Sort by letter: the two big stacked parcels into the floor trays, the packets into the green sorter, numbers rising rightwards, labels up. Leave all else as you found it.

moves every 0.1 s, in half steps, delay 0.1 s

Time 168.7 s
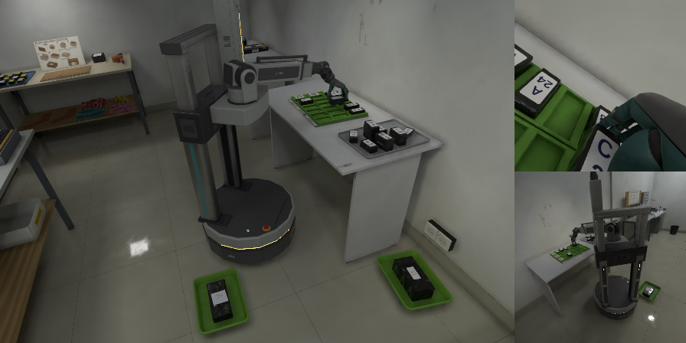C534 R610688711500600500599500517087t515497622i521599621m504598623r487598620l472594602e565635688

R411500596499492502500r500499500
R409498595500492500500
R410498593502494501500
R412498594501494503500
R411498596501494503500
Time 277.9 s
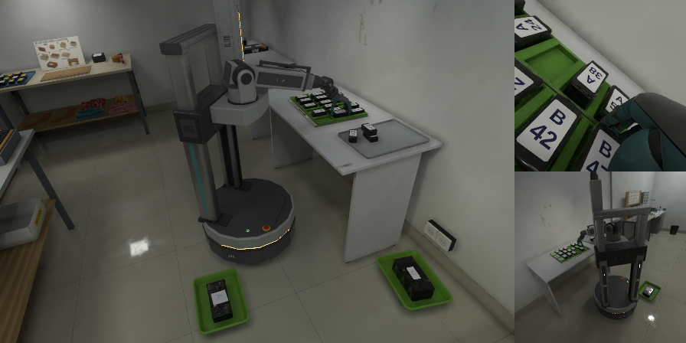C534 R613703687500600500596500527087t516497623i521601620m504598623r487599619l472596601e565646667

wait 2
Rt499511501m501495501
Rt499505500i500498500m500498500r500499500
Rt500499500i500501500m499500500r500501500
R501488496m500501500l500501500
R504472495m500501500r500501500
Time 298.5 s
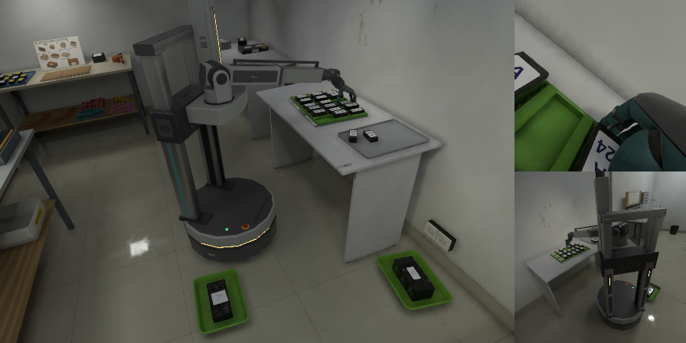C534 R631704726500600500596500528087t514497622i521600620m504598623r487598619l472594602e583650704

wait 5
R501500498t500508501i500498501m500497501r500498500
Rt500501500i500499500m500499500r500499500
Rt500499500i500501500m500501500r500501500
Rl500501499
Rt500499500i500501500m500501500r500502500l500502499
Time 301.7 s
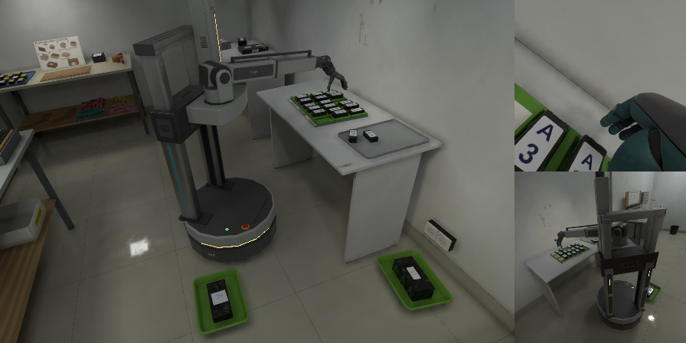C534 R623693758500600500596500527093t515493622i521601620m504602623r487603619l472599599e577640732

R499510497500504500500
R499510497
R499510497500502500500
R501510498
R501510498
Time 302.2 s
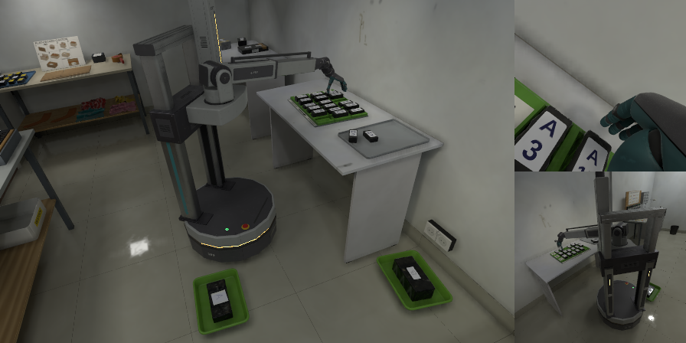C534 R622696758500600500597500524093t515493622i521601620m504602623r487603619l472599599e576643733

R501510496
R501512496
R501512498
R501510498
R501510498
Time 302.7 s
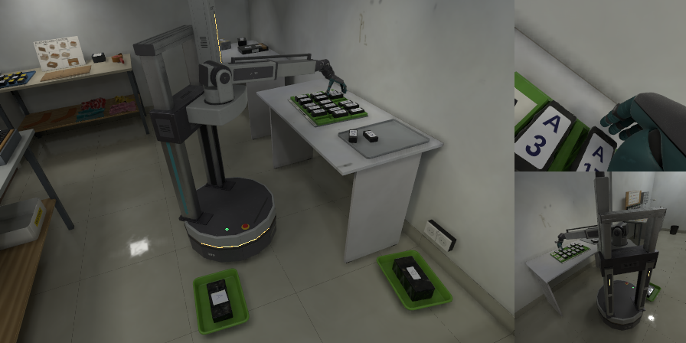C534 R622699757500600500597500524093t515493622i521601620m504602623r487603619l472599599e576645733

R501510498
R501510498
R501508498
hold
hold
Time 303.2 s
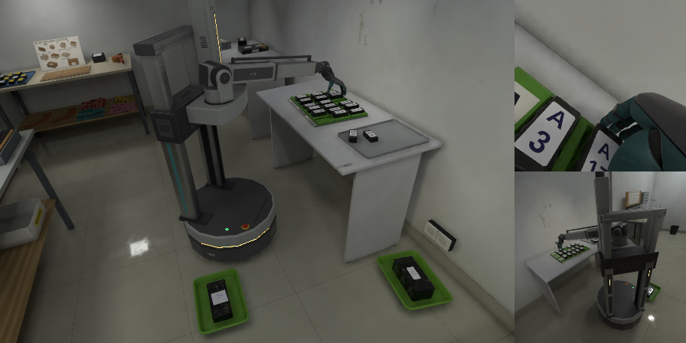C534 R622702757500600500597500524093t515493622i521601620m504602623r487603619l472599599e576648733

hold
Rt500503500i500502500m500496500r500496500l500502499
Rt500505500i500499501m500494500r500494500l500500501
Ri500495502l500497502
Rt500501500m500499500l501495503
Rt499505501i500501500m500499501
Rt500511501i500501500m500498501r500498501
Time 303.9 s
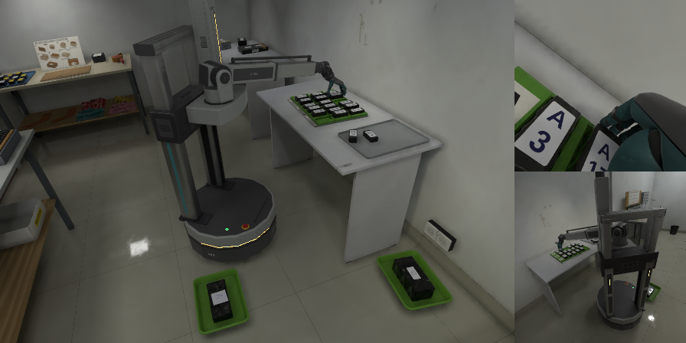C534 R622702757500600500597500524088t515495622i521599620m504598623r487598619l472596601e576648733

Rt500515501i500499500m500496500
Rt500513501i500497501r501497501
R501492498i500495502m500494500r501497501l500499500
R501478498
R503466491
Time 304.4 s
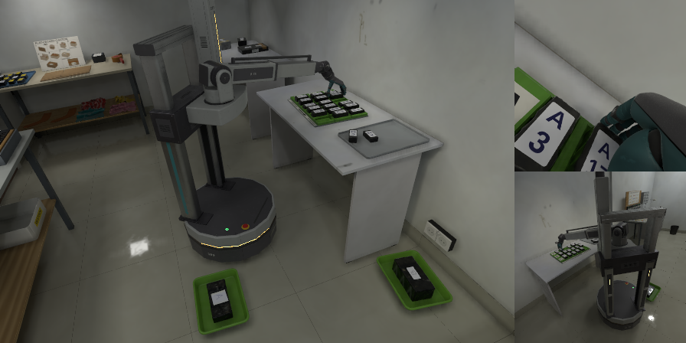C534 R622700757500600500597500524087t516497622i521600620m504598623r487599620l472595602e576646733

R509458475r500498500
R517464453t499513501i500497501
R522482431501498503500
R521500429501496503500
R513516452
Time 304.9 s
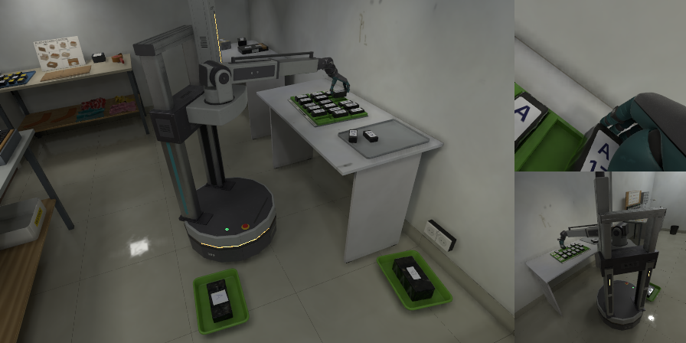C534 R626694746499600500597501525087t515497622i521600620m504598623r487598619l472595602e578641725

R507520475
hold
hold
hold
R501502498
R501506498500498500500
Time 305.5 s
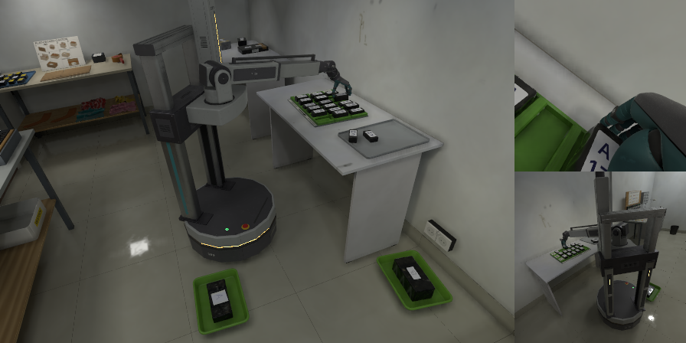C534 R627697742499600500596501526087t515497622i521600620m504598623r487598619l472595602e580643718

R499508497
R499510497
R501510498
R501510498
R501510498i499497501r501497501
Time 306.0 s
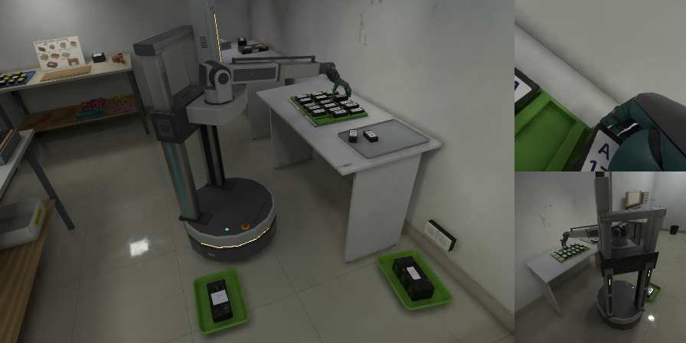C534 R627699742499600500596501527087t515497622i521600620m504598623r487598619l472595602e580645718

R501510498
R501510498
R501510498
R501510498
R501498498i500497501r500498500
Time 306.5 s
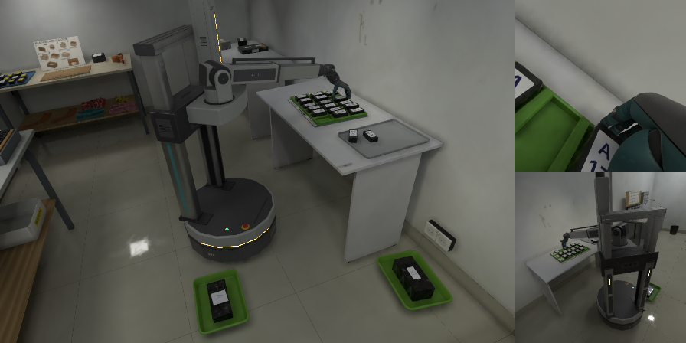C534 R627702742499600500596500527087t515497622i521600620m504598623r488598620l472595602e580648718

R501498498
hold
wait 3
Rt499512501m501496501l500498501
Rt500506500i500499500m501498500r500499500l500500501
Rt500499500i500501500m500499500r500501500
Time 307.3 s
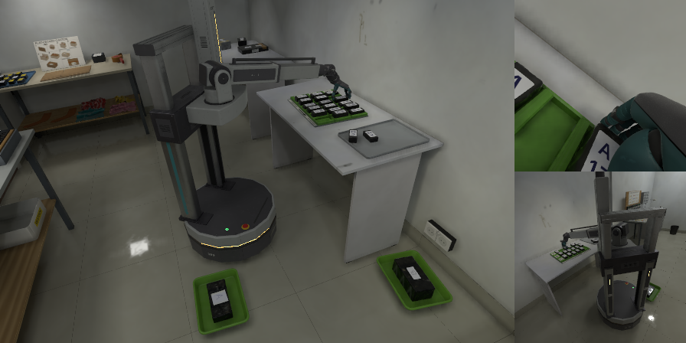C534 R627702742499600500596501527087t515497622i521600620m504598623r488598619l472594602e580648718

Rm500501500l500502499
Rt500499500r500501500l500502499
Ri500501500m500501500r500501500
Rt500499501m500501500r500502500l500501499
R499490496
R499476491l500499500
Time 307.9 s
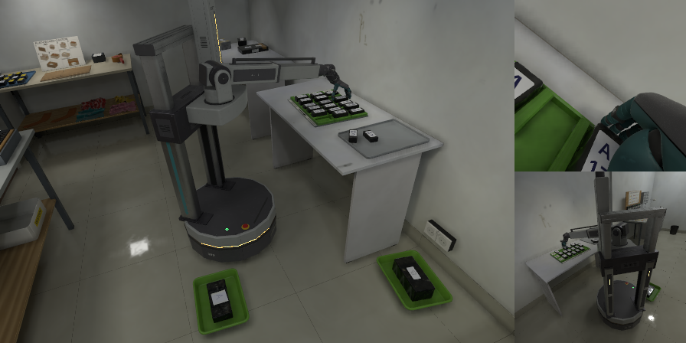C534 R627702742499600500596501527091t515495623i521602620m504600623r488601619l472596601e580648718

R499470472500496500500t500500499m500502500r500502500l500501499
R498472446500492500500t500500499i500499500
R493476417502486501500r500501500l500503499
R490482390502478501500t500499500l500503499
R489486375500472500500
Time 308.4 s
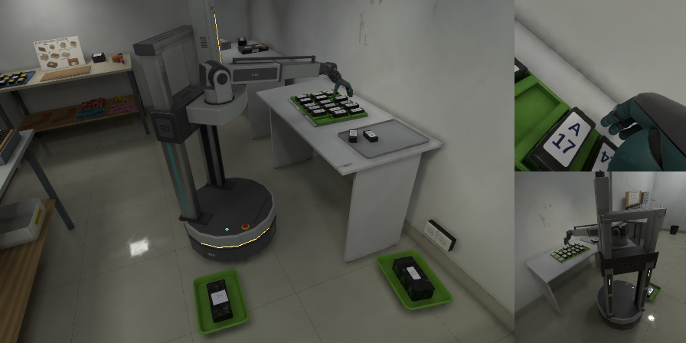C534 R625695728499600500594501535092t515494622i521601620m504602623r488603619l472598600e579642707

R489490369500468500500
R489494369500466500500
R489496369500466500500
R489496369500464500500
R489498369500464500500
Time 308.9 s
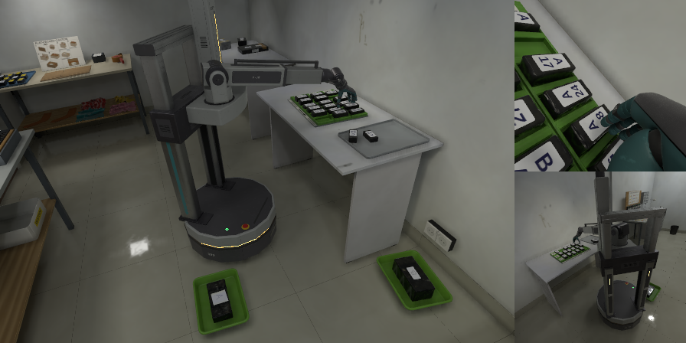C534 R622693693500600500579500561093t515494622i521601620m504602623r488603619l472600599e578640671

R489498369499464502500
R489498369499464502500
R489498369500462500500
R489500369500464500500
R489500369497466501500
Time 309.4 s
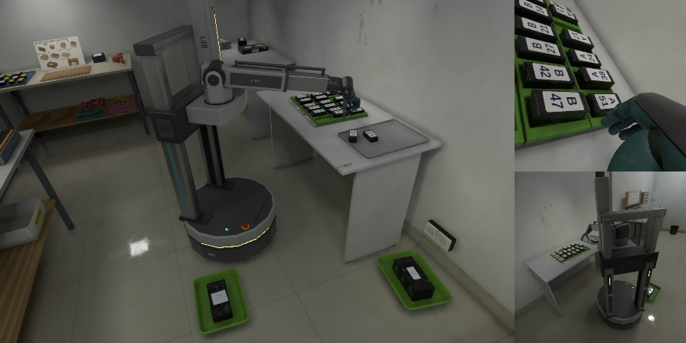C534 R618692658501600501554499584093t515494622i521601620m504602623r488603619l472600599e581640637

R489500369497468501500
R489502375499472502500
R490504384499476502500
R492508408497482501500
R496512439497490501500
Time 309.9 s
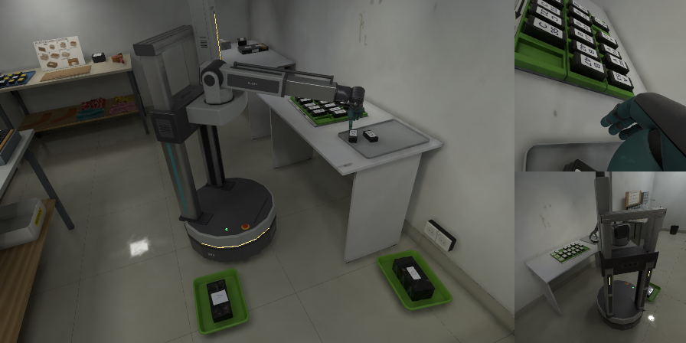C534 R615693624501600501529499596093t515494622i521601620m504602623r488603619l472600600e586641602

R499510468
R499504485499498502500
hold
hold
Rt500498500i500502500m500502500r500501500l500501499
Rt500495499i500504499m500505499r500504499l500504498
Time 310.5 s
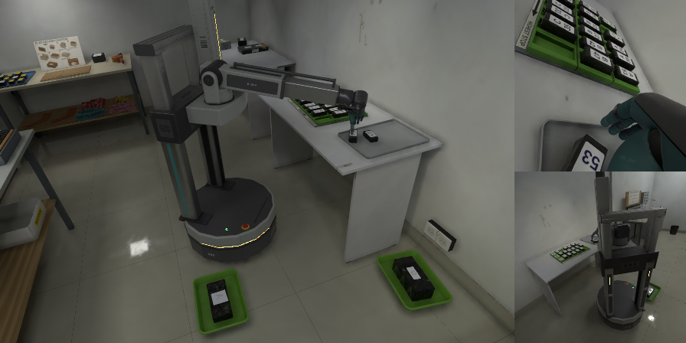C534 R614694620500600501527499596093t515493622i521601620m504602623r488603619l472600599e587642598

hold
hold
hold
R500512500r500501500
R499532502497500501500
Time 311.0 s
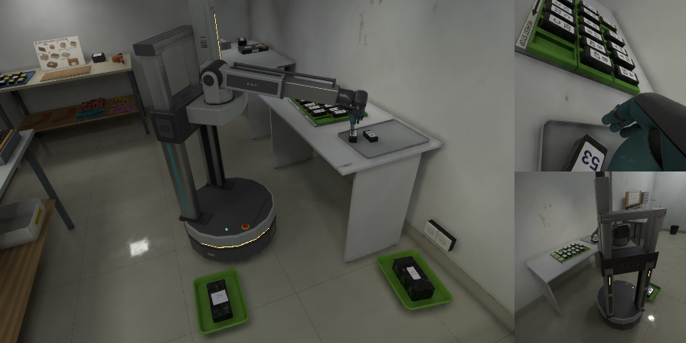C534 R614695620500600501527499596093t515489621i521605619m504607622r487607618l472603597e587642598

R499542502
R500540500
R501526498
R501510498
hold
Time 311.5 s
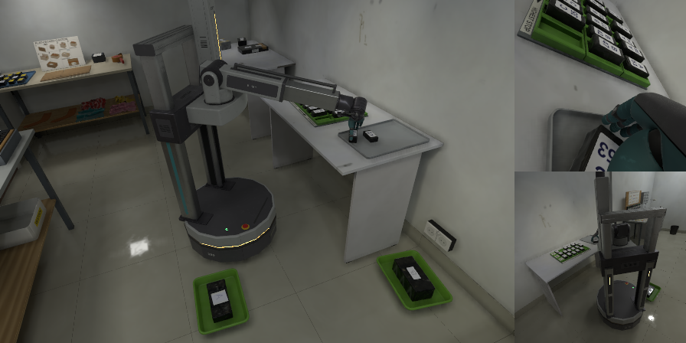C534 R614704620500600499527501596093t515489621i521605619m504607622r487608618l472603597e587649599

hold
Rt500502501i500497501m500498501r500498501l500497502
Rt500505501i500494502m500495501r500495501l500495503
Rt500509501i500491503m500492501r500491501l500493504
Rt500510500i500492502m500494500r500494500l500497502
Rt500504500i500497501m500495500r500495500l500496502
Rt500498500i500502500m500495500r500495500
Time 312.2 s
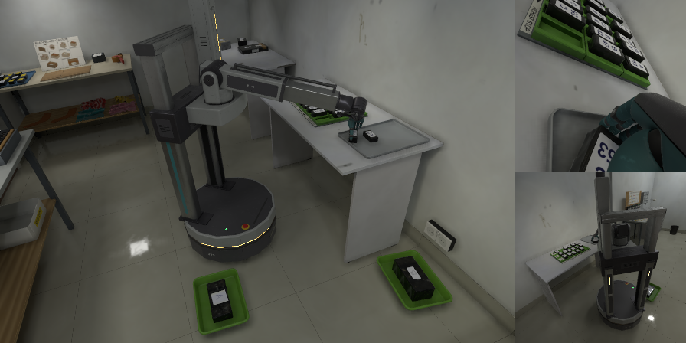C534 R614703620500600499527501596089t515495622i521598621m504600623r488600619l472597601e587649599

Rt500502500i500499500m500499500
Rt500509501i500496501r500498500
Rt500515501i500495501m500498500r500498500
Ri500495501r500497501
R498496499m500496500r500496501
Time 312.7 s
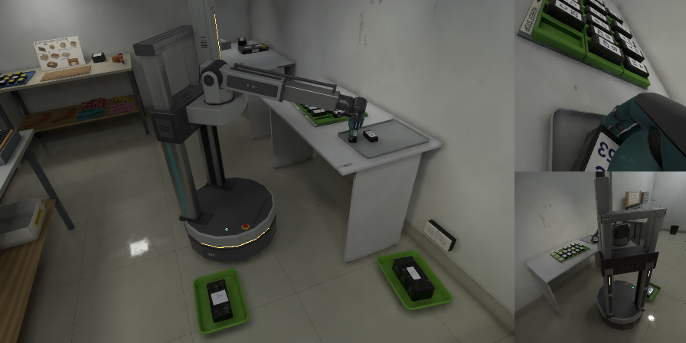C534 R614704620500600499527501596087t516496622i521599620m504598623r487597619l472595602e587649599

R498484499t499512501
R495472507500502500500
R488468528500512500500r500497500
R476472551500522500500
R465476575500534500500
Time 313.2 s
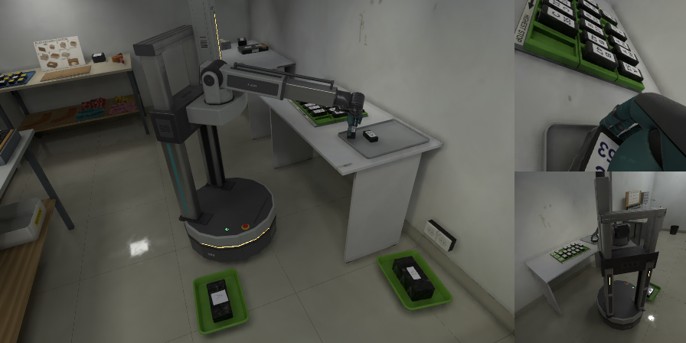C534 R612698625500600499533501595086t516496622i521598620m503597623r487597619l472595602e585645602

R458482589500544500500m501497501r501496501
R454488594500550500500
R455492592501552498500
R458492589501552498500
R458494589503552499500
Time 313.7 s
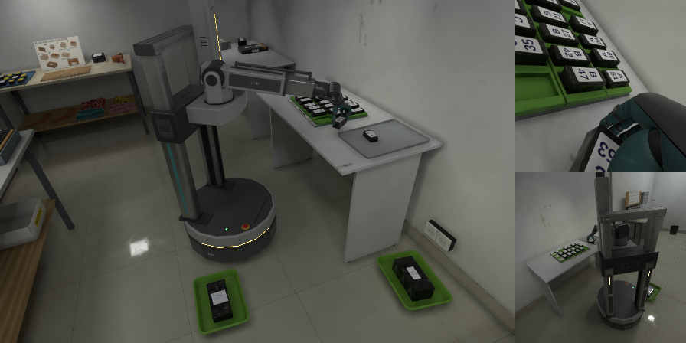C534 R601695649500600499569501572086t516496622i521598620m504597623r488597619l472595602e563641626

R457496593502552501500
R456496595500550500500
R457500591501546498500
R463504580501538498500
R474510556502524501500
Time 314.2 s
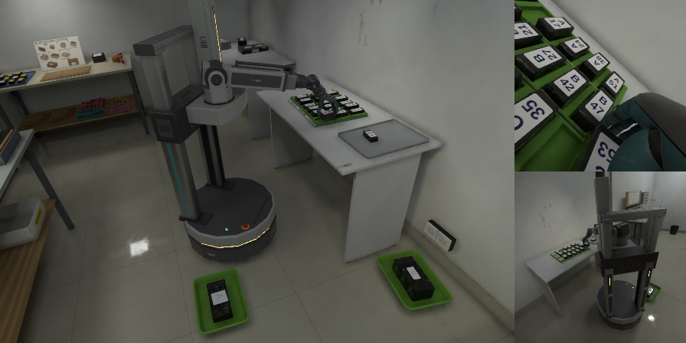C534 R590694674500600499594500534086t516496622i521598620m504597623r488597619l472595602e542639654

R484516533502510501500
R493512513
hold
hold
hold
hold
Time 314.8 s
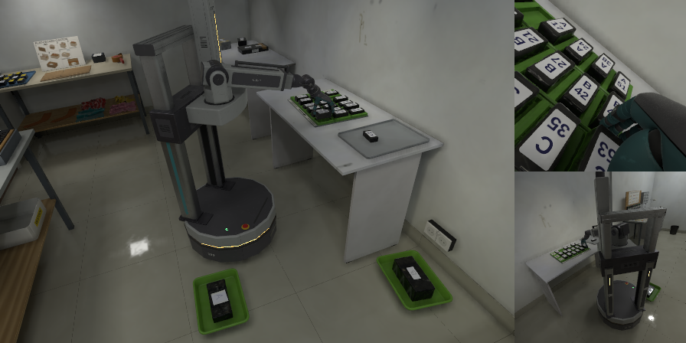C534 R587697681500600500596500527086t516496622i521598620m504597623r488597619l472595602e537641663

hold
R501498496500502500500
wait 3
R503502497
R505506498500498500500
R507508498
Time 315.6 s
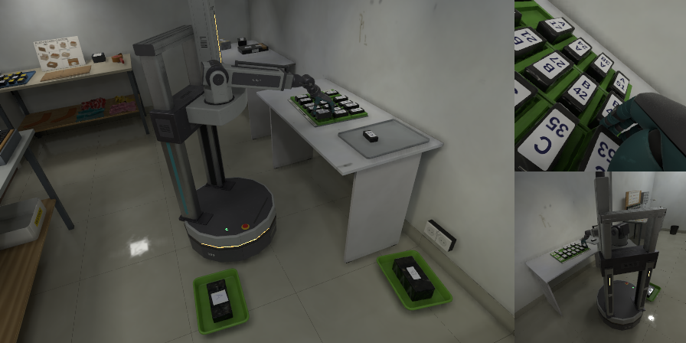C534 R587697680500600500597500526086t516496622i521598620m504597623r488597619l472595602e538642663

R505510498500498500500
R503510497
R501510498
R501512498
R501514498
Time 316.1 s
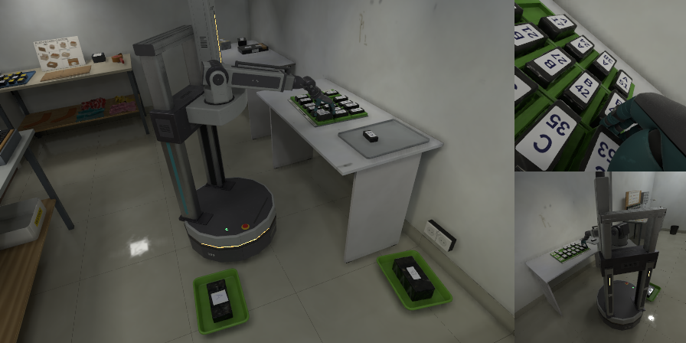C534 R588699680500600500596500527086t516496622i521598621m504597623r488597619l472595602e539644663

R503496499m499498500r500498500
hold
hold
hold
Rt500513501r500496501
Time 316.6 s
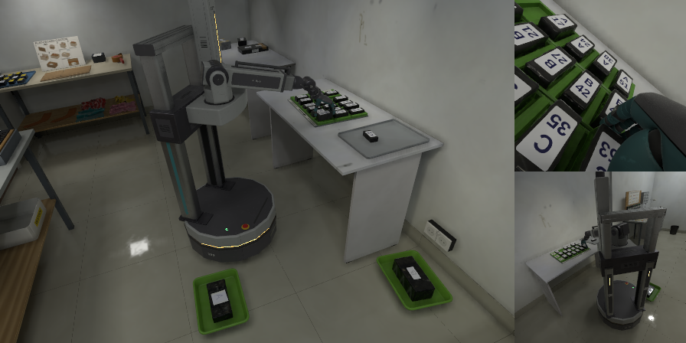C534 R588699680500600500596500527087t515496622i521598620m503597623r488597619l472595602e539644663

hold
R501494498
R501488498
R501486498r500498500
hold
R501496498
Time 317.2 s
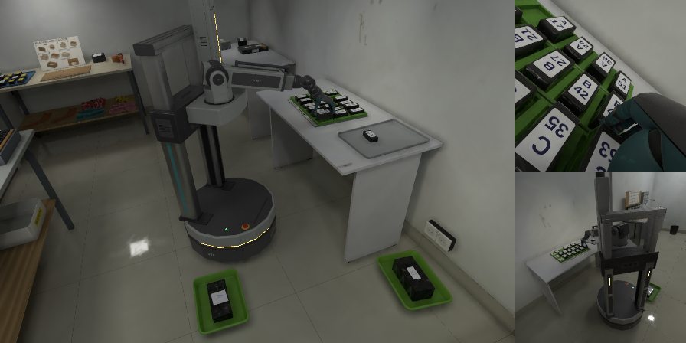C534 R588697680500600500596500527087t515496622i521598620m503597623r488597619l472595602e539642663

Rm500497500r500496501
hold
R501502498500498500500
R499506497500496500500
R499508496500496500500i501495502r500498500
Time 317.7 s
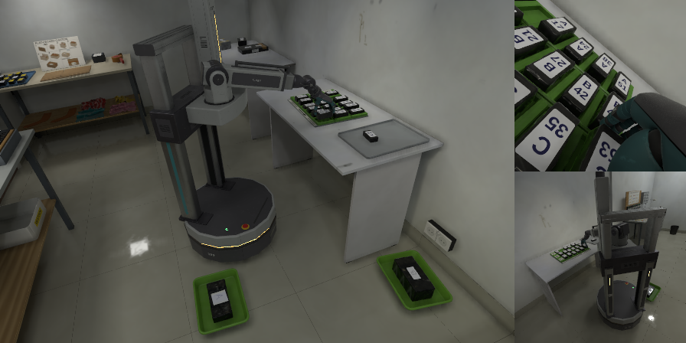C534 R588698680500600500596500528087t516496622i521598620m503597623r487597620l472595602e539642663

R499510496
R499512497
R499512497
R501510498r500497501
R501510498
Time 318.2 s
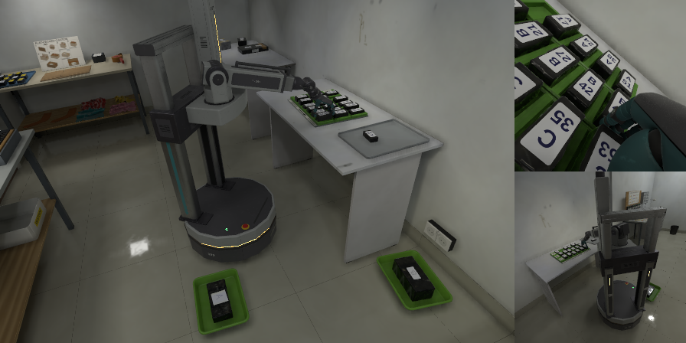C534 R587701680500600500596500530087t516496622i522599621m503597623r487597619l472595602e539644663

R501510498
R501510498
R501512498
R501498498
hold
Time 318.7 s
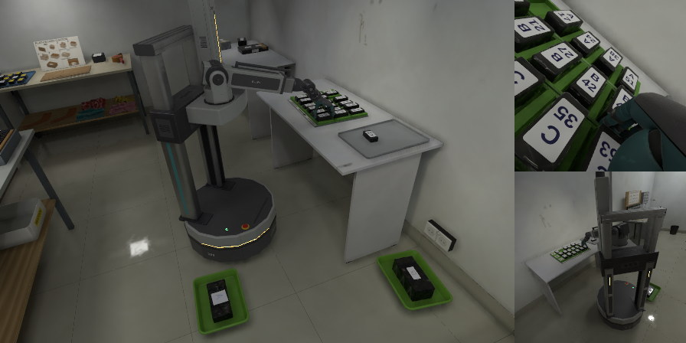C534 R587703680500600500596500530087t515496622i522599621m504597623r487597620l472595602e539647663

R501498498i499494501m500498500r500498500
hold
hold
hold
Rt500510501i500496501
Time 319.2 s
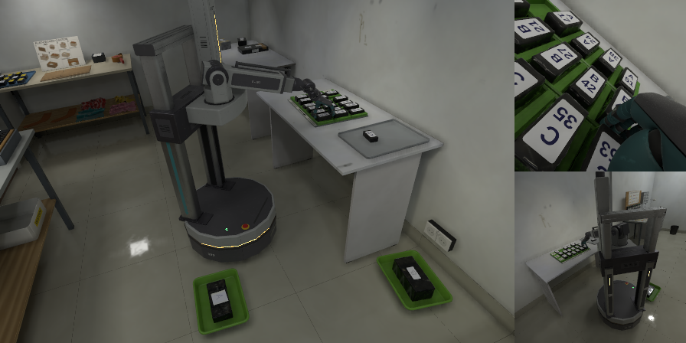C534 R587702680500600500596500530087t515496622i521598620m503597623r487597619l472595602e539646663

Rt500504501i500498501m500499500r500499500
R501498496t500499500i500501500m500501500r500501500
R504486495l500501500
R507472492i500500499
R524468474502510501500
R541474455502522501500i500499500
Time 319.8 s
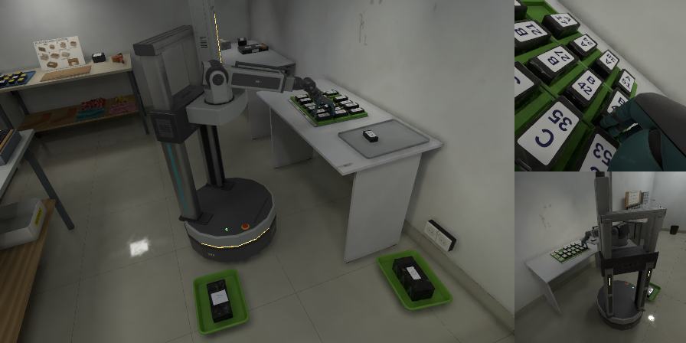C534 R588699679500600500596500530089t516494622i521600620m503598623r487598619l472595602e539644662

R555484441500538500500t500499500i500501499m500504500r500504500l500503499
R560488432498550499500i500503499l500504498
R560494432498556499500r500504500l500504498
R559496434500558500500i500501500
R559498436500558500500
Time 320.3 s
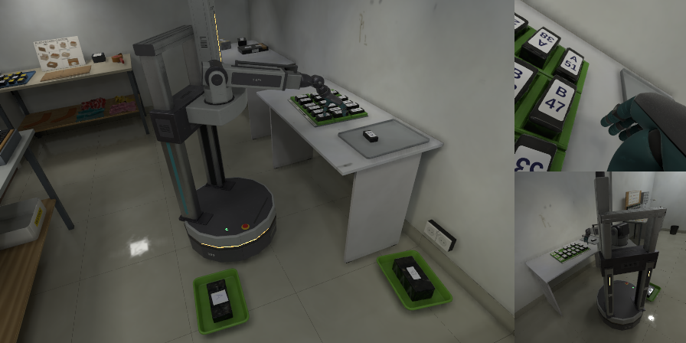C534 R602695664500600500600500493093t516494622i521602619m503602623r487602619l472599600e550640658

R556498437498556499500
R555498441497556501500
R555500441497558501500m501500500
R555500439498558499500
R556500437498558499500
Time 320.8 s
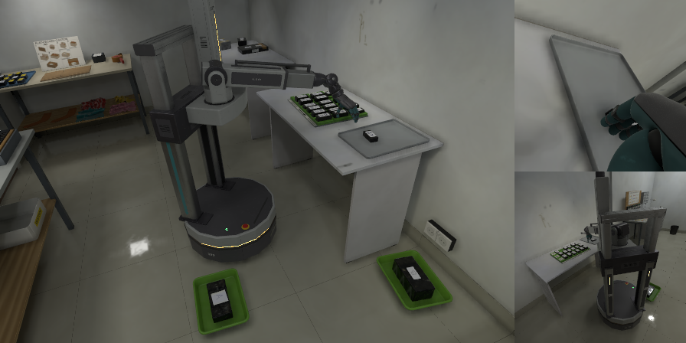C534 R616694648499600501582501443093t516494622i521601620m504602623r487603619l472600600e568640657

R559500436498558499500
R559502434498558499500
R560504432498554499500
R559506436497548501500
R548508449499534502500
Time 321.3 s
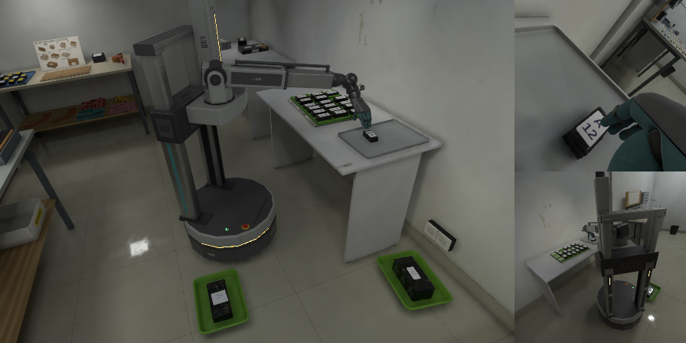C534 R632694631500600501543501409093t516494622i521601620m504602623r487603619l472600600e592641652

R532512465500518500500
R515510482
R505504493
R499500497500500500500
hold
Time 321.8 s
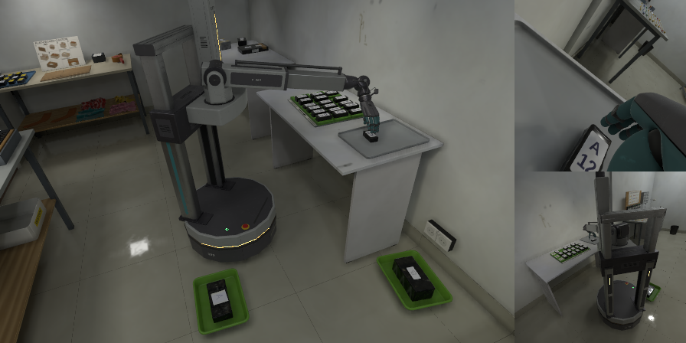C534 R639697623500600501527501404093t516494622i521601620m504602623r487603619l472600600e604643647

R501500496t499497500i500502500m500502500r500502500l500502499
R502506488498504499500t499495499i500504498m500505499r500504499l500504498
R504514478498510499500
R504524476500512500500t500497499
R504534478500510500500
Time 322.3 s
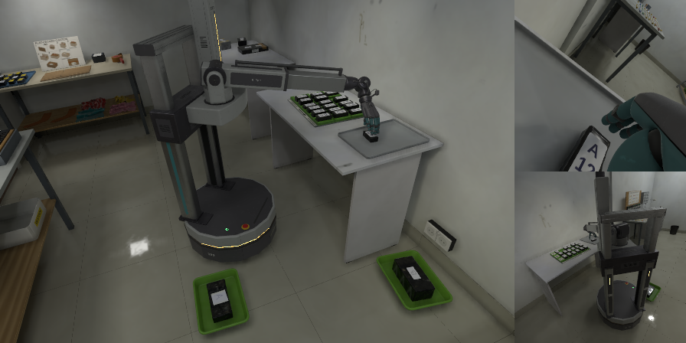C534 R640698620500600500523500403093t515489621i521605619m504606622r487606619l472603598e605645646

R503534486
R500526494500502500500
R498516499
hold
hold
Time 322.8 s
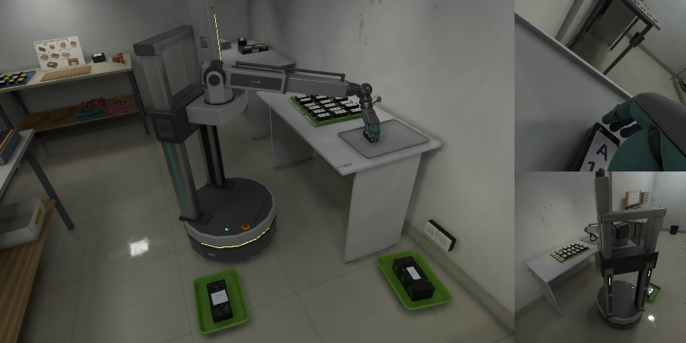C534 R640706617500600500518500402093t515488621i521605618m504607622r487607618l472603597e607652644

R501498498
Rt500501501i500497501m500498501l500498501
Rt500504501i500494502m500495501r500497501l500495503
Rt500508501i500492503m500492501r500493501l500493504
Rt500511500i500491502m500490500r500490501l500493504
Rt500505500i500494502m500496500r500494500l500498501
Rt500499500i500502499m500496500r500495500l500498501
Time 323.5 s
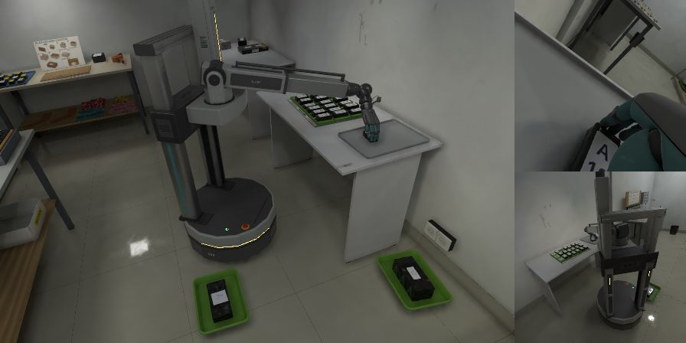C534 R640706617500600500518500402089t515494622i521598621m504599623r487600620l472597601e607652644

Rt500504501i500504499m499500500r500499500l501500500
Rt500510501i500501500m500499500
R501498498t500516501i500497501m500498500
R501484498t500513501m500496500r501497500
R500466500t499513500i500495501m500493500r501496501l499499500
R498444506500498500500
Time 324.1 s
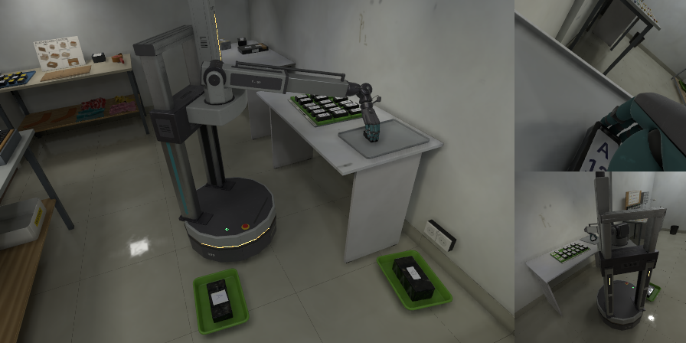C534 R640704617500600500518500402087t516498622i521600620m504599623r487598619l473595602e607650644

R497430516500492500500r500496501
R493440555500482500500t499513501r500497501
R487464597500472500500
R485484620500464500500
R483496626500460500500
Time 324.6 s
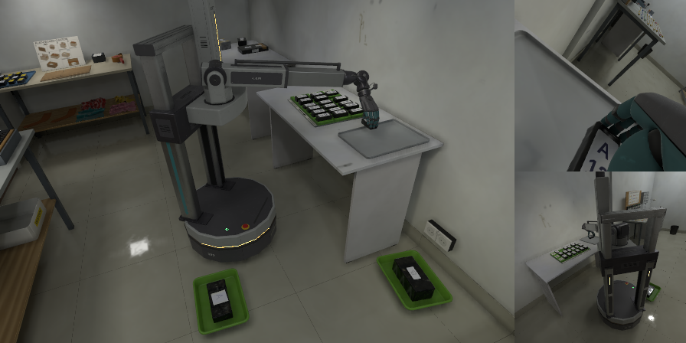C534 R639690630500600500531500405086t516497622i521599620m504598623r487598620l472594602e602638653

R482500629502456501500
R482500629502454501500
R483500627503454499500
R483500627503454499500t498513501i500497501r501498500
R483500627502452501500
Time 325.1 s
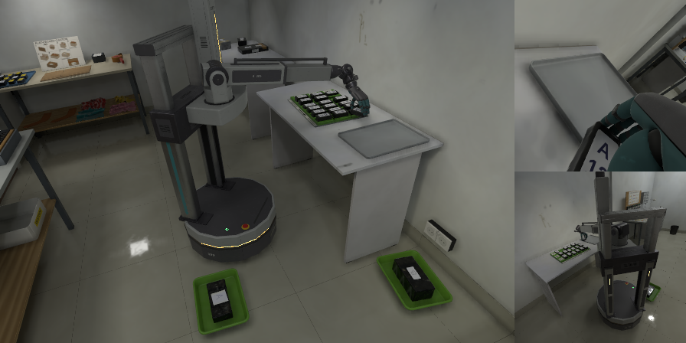C534 R634690665500600499566499425086t516497622i521599620m504598623r487598620l472594602e589638677

R484500628502450501500
R484500628502450501500
R484500628502450501500
R484500628503450499500
R483500627503452499500
